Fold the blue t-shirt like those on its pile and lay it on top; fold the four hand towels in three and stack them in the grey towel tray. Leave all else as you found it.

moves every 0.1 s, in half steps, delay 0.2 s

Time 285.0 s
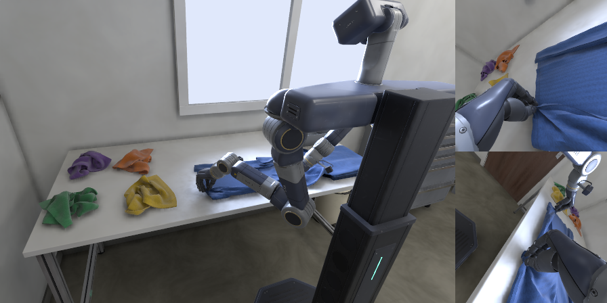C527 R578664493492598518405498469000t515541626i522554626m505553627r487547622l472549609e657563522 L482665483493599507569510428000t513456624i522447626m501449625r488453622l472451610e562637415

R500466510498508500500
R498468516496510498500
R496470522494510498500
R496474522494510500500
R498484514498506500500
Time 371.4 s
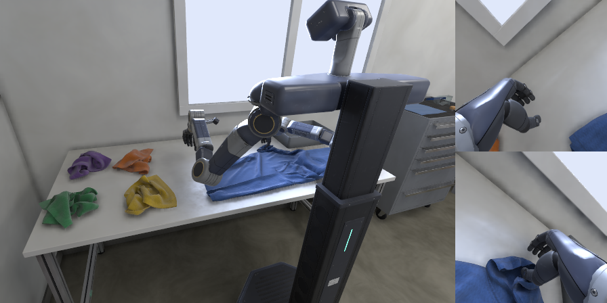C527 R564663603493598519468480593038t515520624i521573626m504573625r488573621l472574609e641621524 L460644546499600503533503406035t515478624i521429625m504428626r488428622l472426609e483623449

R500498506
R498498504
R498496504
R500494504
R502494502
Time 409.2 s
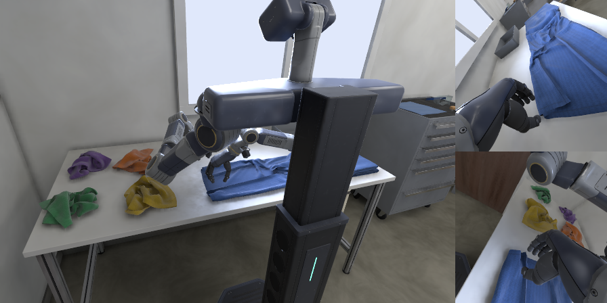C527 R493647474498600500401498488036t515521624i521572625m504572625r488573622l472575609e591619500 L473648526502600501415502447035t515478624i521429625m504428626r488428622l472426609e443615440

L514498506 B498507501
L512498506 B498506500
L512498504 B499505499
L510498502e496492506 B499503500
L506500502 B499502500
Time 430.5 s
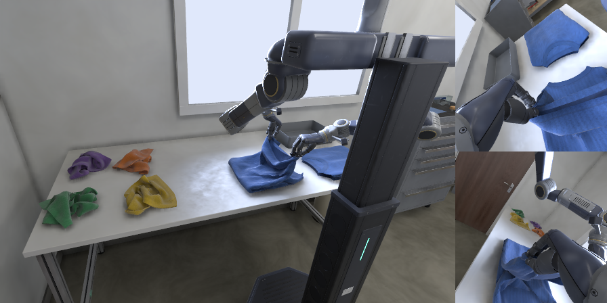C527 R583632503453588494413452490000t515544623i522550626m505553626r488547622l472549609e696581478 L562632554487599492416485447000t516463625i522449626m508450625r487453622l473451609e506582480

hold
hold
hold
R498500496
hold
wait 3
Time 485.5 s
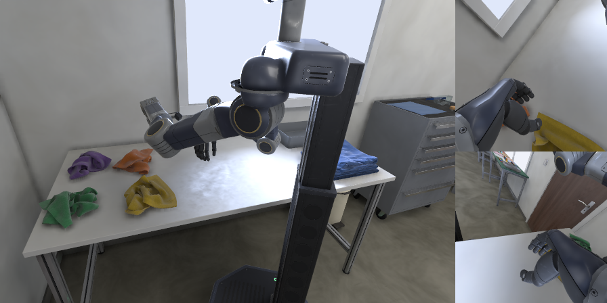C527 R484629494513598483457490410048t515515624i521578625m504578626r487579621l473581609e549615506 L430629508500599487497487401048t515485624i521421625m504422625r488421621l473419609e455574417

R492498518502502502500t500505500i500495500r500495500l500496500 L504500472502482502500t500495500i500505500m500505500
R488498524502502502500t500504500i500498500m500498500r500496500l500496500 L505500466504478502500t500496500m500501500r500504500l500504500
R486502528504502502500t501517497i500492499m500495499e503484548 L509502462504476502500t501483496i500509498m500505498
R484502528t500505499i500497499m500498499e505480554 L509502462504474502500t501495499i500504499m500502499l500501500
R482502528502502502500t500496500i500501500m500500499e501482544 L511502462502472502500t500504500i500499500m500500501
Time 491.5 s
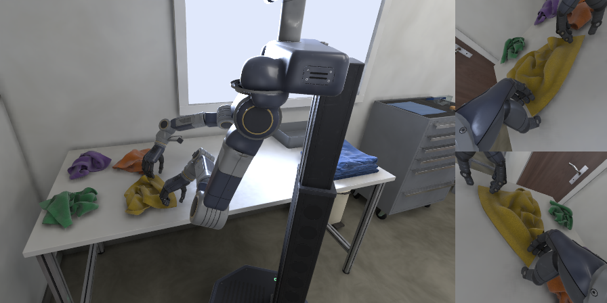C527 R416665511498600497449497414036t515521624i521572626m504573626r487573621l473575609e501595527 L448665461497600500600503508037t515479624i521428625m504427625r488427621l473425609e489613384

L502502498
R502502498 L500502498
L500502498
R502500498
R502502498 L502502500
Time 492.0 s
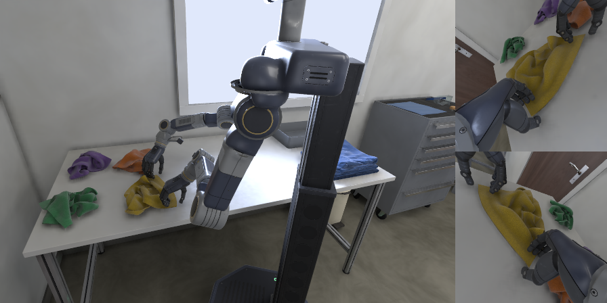C527 R416666511498600497449497414036t515521624i521572626m504573626r487573621l473575609e501595527 L448666460497600500600503508037t515479624i521428625m504427625r488427621l473425609e489613384

hold
L502500498
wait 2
Ri500501500
hold
R502500498m500500499 L500500498
R502502498 L500502498
R502502498 L502504498
R502502498
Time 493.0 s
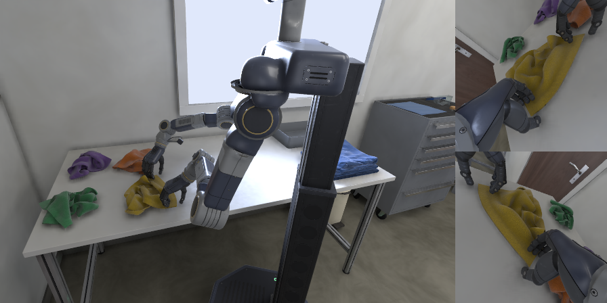C527 R416666511498600497449497414036t515521624i521572625m504572625r487573621l473575609e501595526 L448667461497600500600503508037t515479624i521428625m504427625r488427621l473425609e489613384

R502504498 L502502498m500500501
Ri500501500 L500504498
Rm501500501
R502504500 L502504498
hold
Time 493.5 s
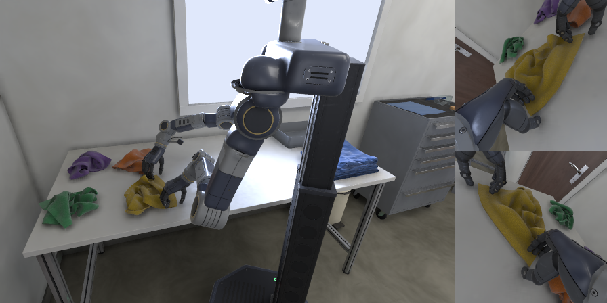C527 R416667511498600497449496414036t515521624i521572625m505572625r487573621l473575609e500595526 L448667461496600500600504508036t515479624i521428625m504428625r488427621l473425609e489613384

Rm500500501 Lt501499500
Li500499501
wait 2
R502504498t500504500i500496500m499495500r500495500l500496500 L500504498t500495500i500506500m500505500r500505500l500505500
R502504496 L498504498i500507500
R500504494i500496500m500495500r500495500l500495500 L496504498t500495500i500507499m500505500r500505500l500505500
Rt500503500i500496500m500495500r500495500l500495500 L498504498t500495500i500507499m500505500r500505500l500505500
R502504496i500496500m500495500r500495500l500495500 L498504498i500506500m500504500r500505500l500505500
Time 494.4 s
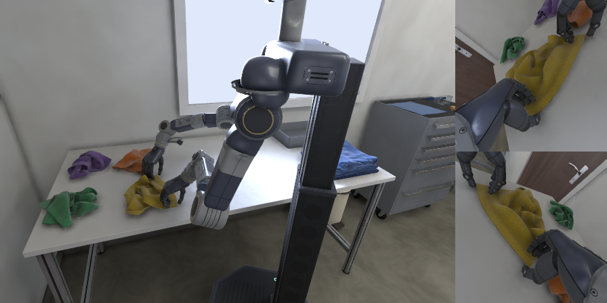C527 R416667510498600497449496414028t515525624i521568625m504567625r487568621l473570609e500595526 L447667460496600500600504508026t515474624i521434626m504433625r488432621l472430609e488613385

R502504494t500503500i500496500m500495500r500495500l500495500 L498504498t500495500i500505500m500504500r500505500l500505500
R500506494t499503500i500496500m500495500r500495500l500495500 L498504498t500496500i500505500m500504501r500505500l500505500
R500506496t499503500i500496500m500496500r500495500l500495500 L498504498t500495500i500506500m500504501r500505500l500505500
R500506496t500504500i500497500m500496500r500495500l500495500 L498504498t499495500i500506500m500504500r500505500l500505500
R500506496t500504500i500497500m500496500r500495500l500494500 L498506498t499495500i500506500m500505500r500505500l500505500
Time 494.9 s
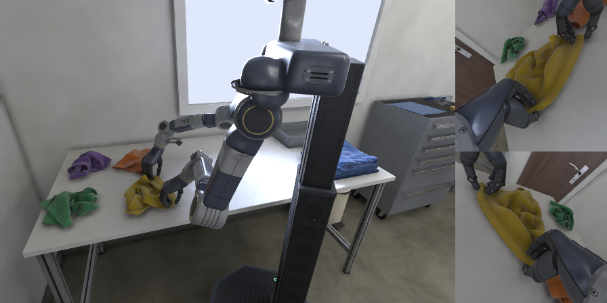C527 R415667509498600497449496414017t515528624i521561625m504559625r487560622l472562609e499595525 L445667460496600500600504508012t516467625i521442626m504439625r488440622l472439609e488612385

R502506496t500504501i500497501m500496501r500495500l500494500 L498506498t500495500i500507499m500505500r500505500l500505500
R502506496t500504500i500498501m500496501r500495500l500494500 L498504498t500494500i500507499m500505500r500505500l500506500
R502506496t500506500i500497501m500496501r500495500l500494500 L498504498t500492499i500504499m500505500r500505500l500506500
Rt500507499i500495500m500495500r500495500l500494500 Lt500497499i500501499m500505500r500505500l501506500
R504508500t500507500i500495500m500494500r500495500 Lm500506499r500505500
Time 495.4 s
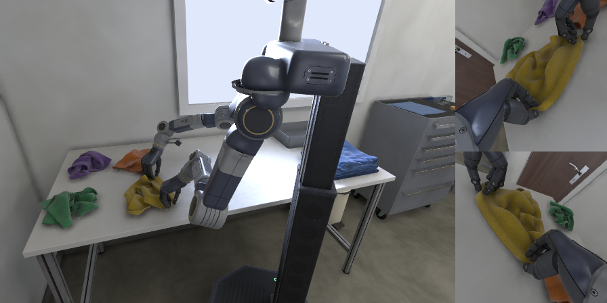C527 R414667508498600497449496414007t515532625i521556625m504553626r487552622l472553610e499595525 L444667460496600500600504508004t515465626i521448626m504446626r488448622l472447609e487612385

Rt500503499i500494499m500496499 Lm500506499
R504508502i501495499m500499499 Lt501485496i499506498m500502499
R504508502t500514496i500496498m501496498 Lt503468488i498514494m501506496
R504506502t502531489i499489495m501491496 Lt506455477i497522489m501510494
Rt504544478i498482490m501487494 Lt507452472i499526486m501512493
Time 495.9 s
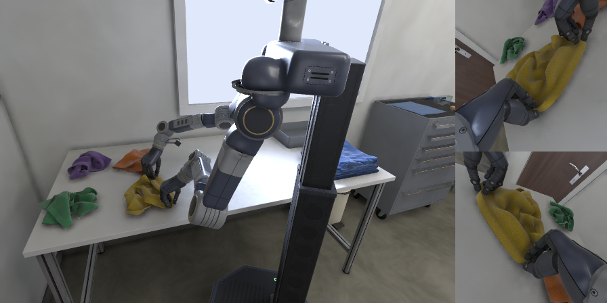C527 R414667507498600497449496414002t516533625i521549625m504551626r487547622l472549610e498595525 L444667460496600500600504508001t514465626i519449626m504449625r488453622l473451609e487612385

Rt505545473i497478488m501486492
Rt505543474
Ri497475487 Lt506453472i497527486
Rt503533479
hold
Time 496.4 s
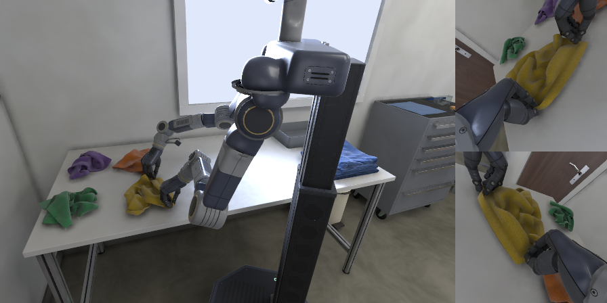C527 R414666508498600497449497414000t518547622i522552626m505548625r487547622l472549610e498595525 L444667460496600500600504508000t516463625i521448626m503450624r488453622l473451609e487612384

Lm502511494
R504502500 L500500500
R504492500500502500500 L500490500t506453472i497528485
R506478500500504500500 L500476500500498498500
R504464500500504500500 L500462498
R504456500500506500500 L502454496500498500500
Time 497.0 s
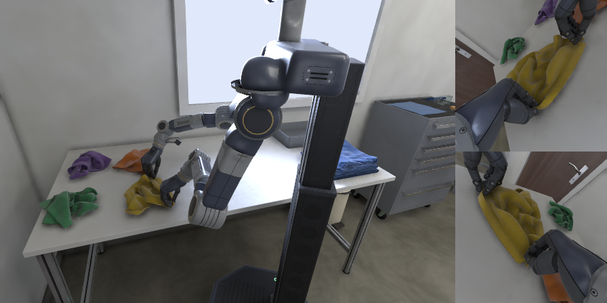C527 R415664508498600497447497415000t518547622i522553626m505548625r487547622l472549610e500596526 L444665460497600500600503509000t516462625i521448626m502453624r488453622l473451609e487612385

R504452498500506498500 L502454496500496500500
R504458498500506498500 L500458498
R502468500500504500500 L500468498498498500500
R502482498 L500480498
R502492498
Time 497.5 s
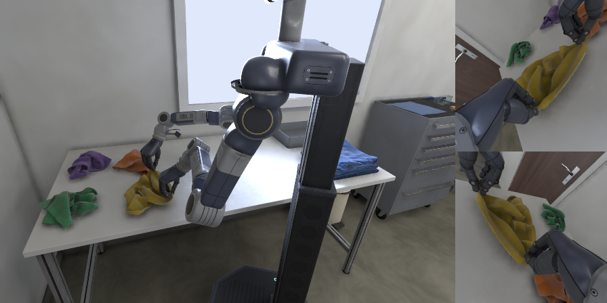C527 R415653508499600497443497418000t518547622i522553626m505548625r487547622l472549610e504596529 L444653460497600499599503511000t516462625i521448626m502453624r488453622l473451609e485611386

L502498498
hold
R502498498
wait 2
Re498506488
Re496514478
Re496514474
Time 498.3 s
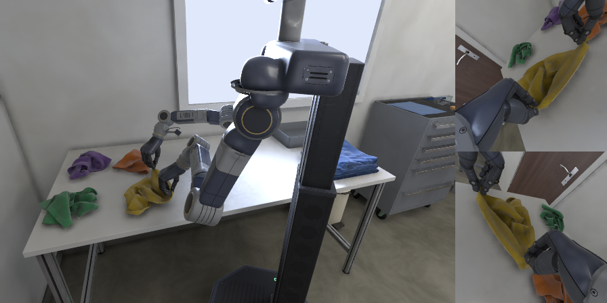C527 R415652508499600497443497418000t518547622i522553626m505548625r487547622l472549610e504597528 L444652460497600499599503511000t516462625i521448626m502453624r488453622l473451609e485611386

Re494512476
R506492496502504500500 L502492496
R512480496502508500500e516516490 L502482490502504500500e498498488
R522466494500514500500 L504468482502508500500
R532452489500518500500 L504454474500512500500
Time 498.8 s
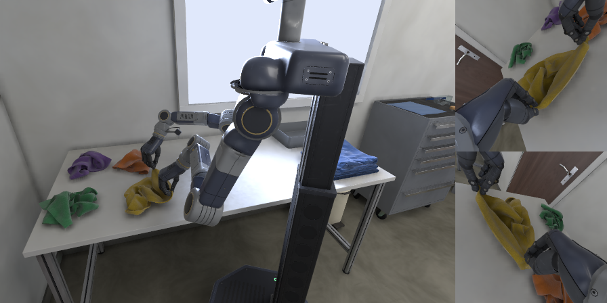C527 R416651508498600498441497419000t518547622i522553626m505548625r487547622l472549610e506601523 L444651459497600500599503510000t516462625i521448626m502453624r488453622l473451609e485611385

R540444487500522500500 L506446470500516500500
R544444483500526500500 L505446466500518500500
R546450479500526500500 L507450464500518500500
R548458477500526500500 L507458464500518500500e515502468
R548468475500526498500 L507470464500518500500
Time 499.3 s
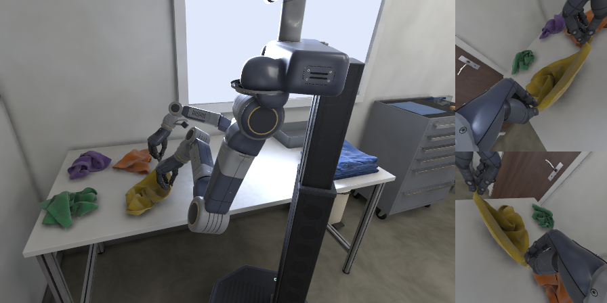C527 R426637504497600498425497434000t518547622i522553626m505549625r487547622l472549610e518609519 L445637451497600501600503496000t516462625i521448626m502453624r488453622l473451609e490613377

R550482475502526498500 L507484464500518498500
R550492473502526500500 L507494464500520498500
R552496471500528500500 L507498462500520500500
R553498467500528500500 L509498462500520500500
R553500465500526500500m500488493 L509500462500520500500
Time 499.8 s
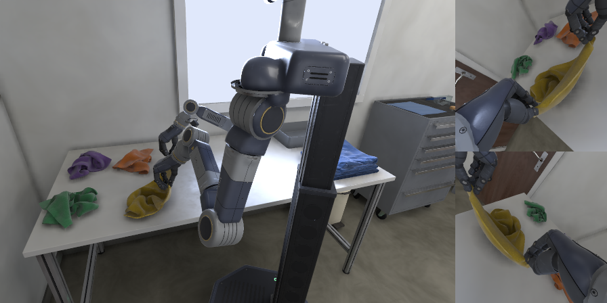C527 R440632498497600499410497456000t518547622i522553626m505549625r487547622l472549610e532616505 L447633442498600501597502478000t516462625i521447626m502453624r488453622l473451609e498613367

R555502461500526500500 L509502460498520500500
R555502459500526498500 L509502460498520500500
R555502459500526498500 L511502462500520500500
R553502461500524500500 L511504466500518500500
R549502465500520500500e557474415 L510504470500516498500
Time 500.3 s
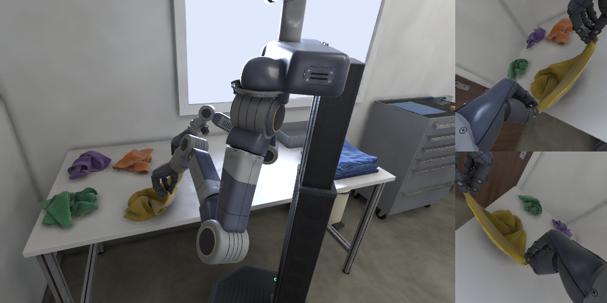C527 R455633487497600499402497480000t516548621i522553626m504549625r487547622l472549610e548617481 L449633431497600501591503459000t517462625i521447626m502453624r488453622l473451609e498604348

R540504473500516500500 L508502478500512498500
R526504484500510500500m501492495 L506502486500508500500
R512502494
Rm501493496r500504500l500504500 L502500500
hold
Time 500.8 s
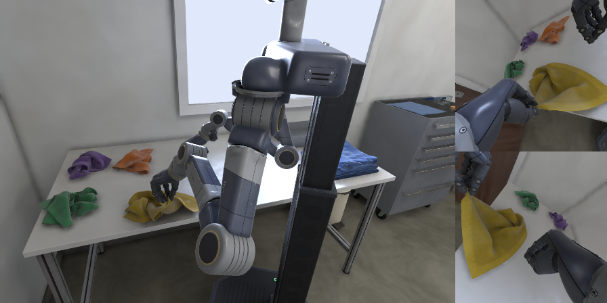C527 R463634481497600500400497493000t515550621i522553626m505545623r487547622l472549610e560611466 L451634426498600502587502450000t517462625i521447626m502453623r488453622l473451609e499598338

R502500500500500500500
Rt505525485i497478489m501496497 L502498500
Rt503517490i498482492m501498498
R502498500t502509494i499487495m501500499
Rt501501498i502490497m501502501
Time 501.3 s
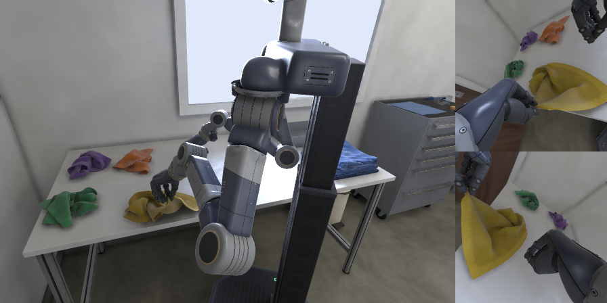C527 R463634481497600500400497493000t514550621i519554626m503545623r487551622l472553610e560611466 L451634426498600502587502450000t517462625i521447626m502453623r488453622l473451609e499598338

Rt500493501i503495499m500504502 L502498504
Rt499493501i499497499
hold
L502500500
hold
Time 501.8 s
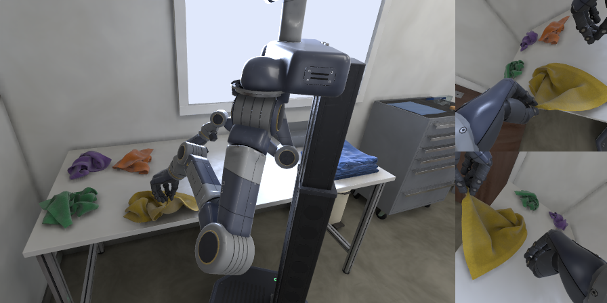C527 R463634481497600500400497493000t515543621i522552626m504549625r487551622l472553610e559611466 L450634426498600502587502451000t517462625i521447626m502453623r488453622l473451609e498598339

hold
Rm501500500 B498501496
B493502488
Rt500501501 B488503477
Ri500498500 B483505468
B479507459
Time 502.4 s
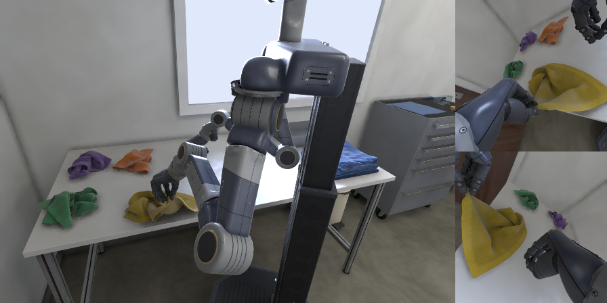C527 R466634482497600500400497495000t514542621i522551626m504550625r487551622l472553610e563611464 L451634428499600502586502448000t517462625i521447626m502453623r488453622l473451609e498598339

B475509451
B471510444
B468511437
Rt500501500i499498499 B465512431
B463514427
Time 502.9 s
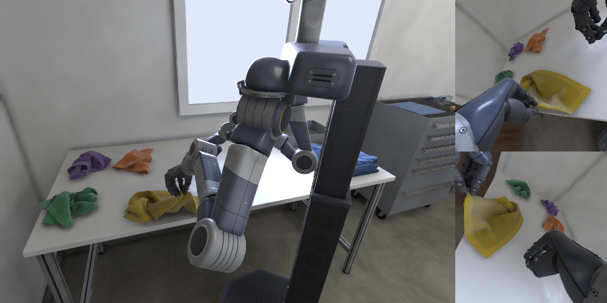C527 R488634488497600500401497513000t514542622i522551626m504550625r487551622l472553610e582611452 L464634437499600502575502434000t517462625i521447627m502453623r488453622l473451609e493598342

B461515424
B460515422
B460515420
B460515420
Li496530484 B460514422
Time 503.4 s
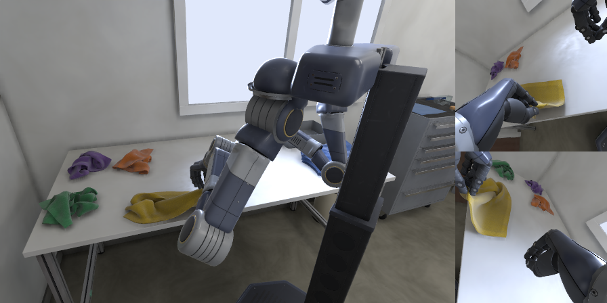C527 R524634489497600501409497541000t514543622i522552626m504550625r487551622l472553610e603611427 L487634447499600502553502415000t517461625i521446627m503453623r488453622l473451609e486598348

B462514425
B464513429
B466512434
B469511439
B473510446
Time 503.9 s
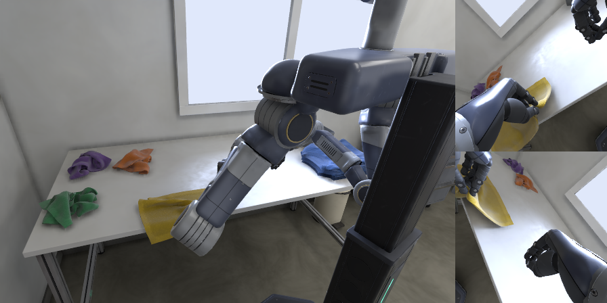C527 R559634480498600502424497565000t514543622i522552626m504550625r487551622l472553610e617611398 L511634450500600502526502404000t518461625i522446627m503454623r488453622l473451609e483598355

B476508454
Ri499497500 B480506462
Li495531484 B485504471
Rt500501500 B491503481
Ri500497499 B495502490
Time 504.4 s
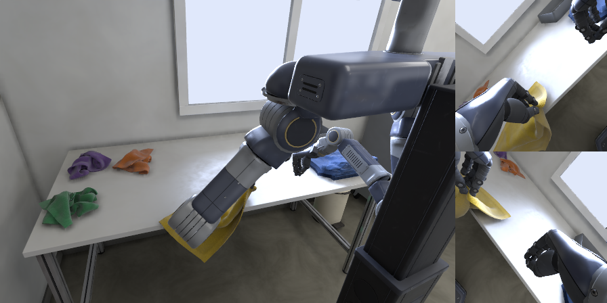C527 R579633468498600503438497578000t514542622i522552626m504550625r487551622l472553610e621611380 L526634448500600502508502400000t518461625i522446627m503454623r488453622l473451609e481598359

hold
hold
hold
hold
hold
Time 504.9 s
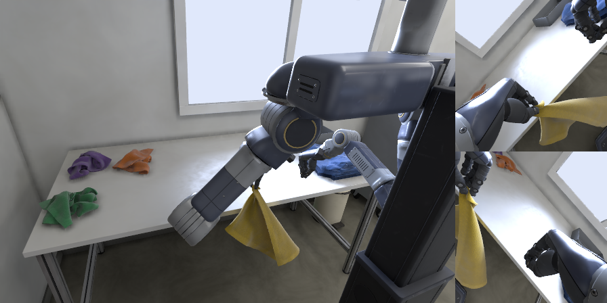C527 R581634467498600502440497580000t514542623i522550626m504550625r487551622l472553610e621611378 L528634448500600502506502400000t518461625i522446627m503454623r488453622l473451609e481598360

hold
hold
hold
Ri500499499
hold
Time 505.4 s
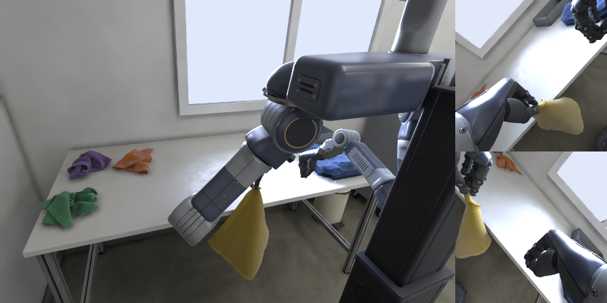C527 R581634467498600502440497580000t514542623i522550626m504550625r487551622l472553610e621611378 L528634448500600502506502400000t518460625i522446627m503454623r488453622l473451609e481598360

hold
hold
hold
Rt500502499
hold
